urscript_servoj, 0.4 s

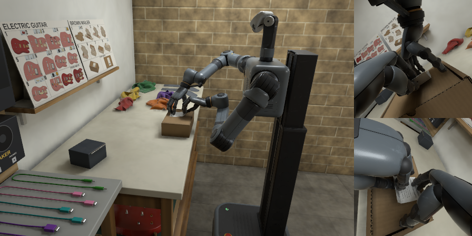R joints 56 83 -69 134 66 -43 22, 489 -135 934, 0 -3 -100, 64 76 -3, 83, tips 17 -3 123, 28 97 125, 6 96 124, -17 97 121. L joints 32 15 -80 111 -44 -95 83, 447 -99 948, 65 -1 -76, -76 1 -65, 0, tips 16 -37 124, 24 -51 125, 6 -51 125, -13 -46 120. Torso joints 644. Base. Camera 292 1338 1465, 13 -92 -37, -99 -15 2
servoj([0.9813, 1.4485, -1.2055, 2.3405, 1.1594, -0.7457, 0.3841]) # right
rq_move(35) # right
set_thumb([0.017, -0.003, 0.123]) # right
set_index([0.028, 0.097, 0.125]) # right
set_middle([0.006, 0.096, 0.124]) # right
set_ring([-0.017, 0.097, 0.121]) # right
servoj([0.5628, 0.2583, -1.3989, 1.9349, -0.7756, -1.6647, 1.4564]) # left
rq_move(255) # left
set_thumb([0.016, -0.037, 0.124]) # left
set_index([0.024, -0.051, 0.125]) # left
set_middle([0.006, -0.051, 0.125]) # left
set_ring([-0.013, -0.046, 0.120]) # left
set_torso([0.644])
set_base([0.000, 0.000, 0.0000])

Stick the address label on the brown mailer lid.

servoj([0.9839, 1.4405, -1.2113, 2.3320, 1.1736, -0.7554, 0.3731]) # right
rq_move(33) # right
set_thumb([0.017, -0.004, 0.124]) # right
set_middle([0.006, 0.098, 0.126]) # right
servoj([0.5633, 0.2582, -1.3973, 1.9338, -0.7736, -1.6631, 1.4562]) # left
rq_move(233) # left
set_thumb([0.016, -0.031, 0.124]) # left
set_index([0.025, -0.059, 0.125]) # left
set_middle([0.006, -0.059, 0.125]) # left
set_ring([-0.014, -0.056, 0.120]) # left
set_base([0.000, 0.000, 0.0005])
